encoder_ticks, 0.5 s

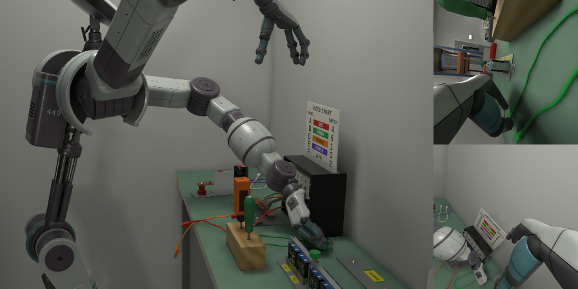R joints 19 122 22 123 108 -66 43, 500 -334 1457, 0 0 -100, 100 0 0, 119, tips 21 -14 152, 30 130 154, 6 130 155. L joints 99 -8 -124 73 6 9 27, 615 -435 908, 51 -51 -69, 68 73 -3, 10, tips 21 -36 153, 24 -80 155, 8 -54 93. Torso joints 544. Base. Camera -346 -1419 1470, 50 85 -19, 86 -50 2
2266,3437,2297,3447,3275,1300,2542,119,21,-14,152,30,130,154,6,130,155,3172,1955,641,2875,2120,2146,2354,10,21,-36,153,24,-80,155,8,-54,93,544,0,0,2048

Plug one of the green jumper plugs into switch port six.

2266,3436,2297,3446,3276,1300,2541,119,21,-14,152,30,130,154,6,130,155,3151,1956,648,2862,2074,2148,2381,10,22,-36,153,23,-80,155,8,-54,93,544,0,0,2048
